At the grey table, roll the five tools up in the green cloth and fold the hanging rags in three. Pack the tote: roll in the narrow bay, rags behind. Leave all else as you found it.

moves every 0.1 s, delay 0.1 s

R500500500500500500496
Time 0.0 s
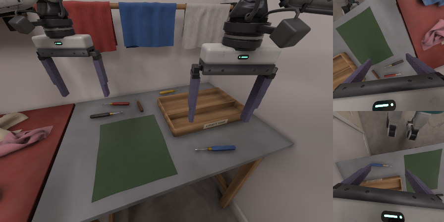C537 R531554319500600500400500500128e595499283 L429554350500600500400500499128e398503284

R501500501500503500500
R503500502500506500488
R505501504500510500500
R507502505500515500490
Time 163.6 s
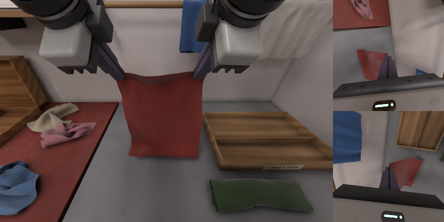C537 R517530336493575565501565424002e593503286 L467531336506576565499435576002e392493271

R500512513498500500500 L500511513498500500500
R499512513498500501500 L500513513498500500500
R499512513498500501500 L500513513498500500500
R500512513498500500500 L500512513498501500500
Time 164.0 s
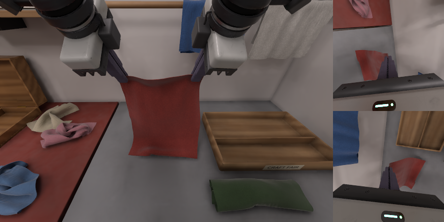C537 R517535342493578562500563422002e593506288 L467536342506578562499438578002e393495274

R500512513498500500500 L500512513
R500513513 L499513513498500500500
R500513513499500500500 L500512513
R500513513498500500500 L500512513
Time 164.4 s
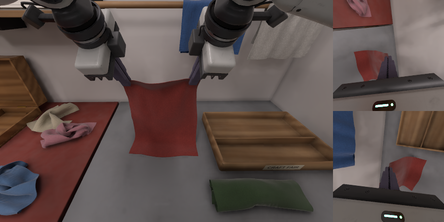C537 R517541347492579560500561420002e592509290 L467541348507580560500440580002e394498278

R500512513 L500513512499500500500e503503505
R500513513499500500500 L500513512498500500500
R500513513499500500500 L501513512498500500500
R500513513498500500500 L500513513
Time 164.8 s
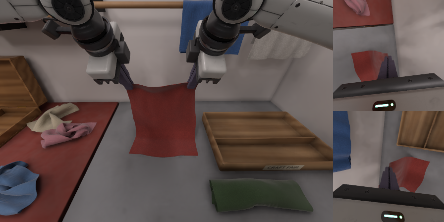C537 R517548354493581558500559419002e591513292 L467548354506581558500442582002e397501281

R500513512 L499513512499500499500
R499513512499500500500 L500512512499500499500
R500513513499500500500 L500513512499500500500
R500512513499500500500 L500513513499500500500
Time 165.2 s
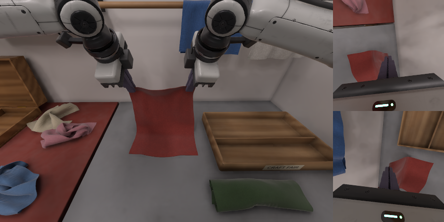C537 R517553359493582557500557418002e590516294 L467553359507582556499444583002e397503283

R500513512499500500500 L500513513499500500500
R500513512499500500500 L500512513499500500500
R500513513499500500500 L500512512499500500500
R500513513499500500500 L500512512499500500500
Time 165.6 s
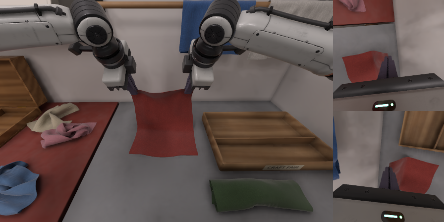C537 R517558364493583555500555417002e588519295 L467559364507583555499445584002e400506287

R500512513499500500500 L500513513499500500500e507504506
R499512513 L500513513499500500500
R499513513499500500500 L500513512499500500500
R500513513499500500500 L499513512499500500500
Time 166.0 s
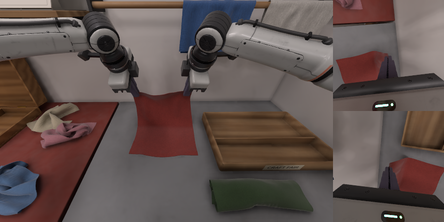C537 R517564370493584554500554416002e585522297 L467564370507584553500447585002e402509289

R501513513499500500500 L499512513499500500500
R500513512499500500500 L500512513
R500511511 L501511511
R500509510 L500510509499500500500
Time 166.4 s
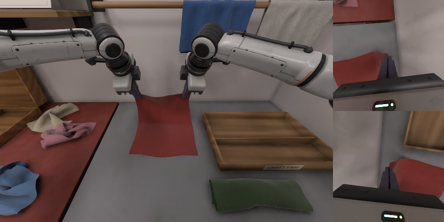C537 R517570376493585552500552415002e583525299 L467570376507585552499448585002e405512292

R500507508499500500500 L500508507
R499506505 L500505506
R499503502 L500503503
hold
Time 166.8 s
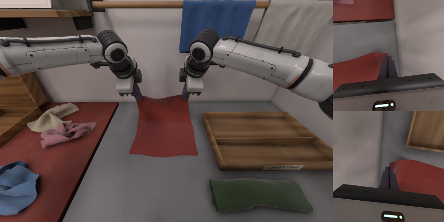C537 R517574380493586551500551414002e580527300 L467574379507586551500449586002e407515294

hold
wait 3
L500499500
hold
hold
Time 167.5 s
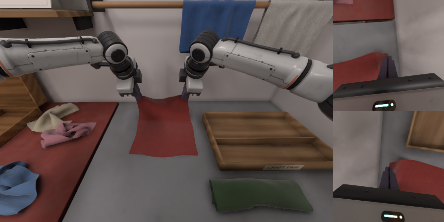C537 R517573380493586551500551414002e580527300 L467574379507586551499449586002e407515294

hold
R501502497501500500500 L501502497501500500500
R502504494502500500500 L501505494502500500500
R502507492502500500500 L501507492502499501500
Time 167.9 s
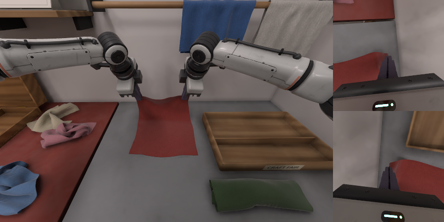C537 R517574378493585553500553415002e582527299 L467575378507585553499447585002e406515293

R502509491503500499500 L502509491503499501500
R503510490503500499500 L502509491504500501500e496497497
R502510489503500500500 L502509490503500501500
R502509490503501500500 L502509489503500500500
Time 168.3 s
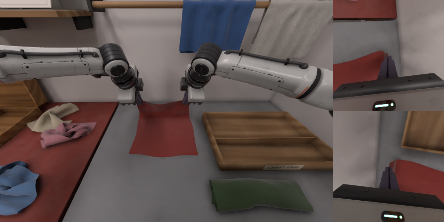C537 R518578375494582556501556417002e586529298 L468578374505582557500443582002e404514293

R502509490503501500500 L502509489503500500500
R502509489503500500500 L502509489503500500500
R502509489504500500500 L502509489503500500500
R502509489504500500500 L501509489504500500500
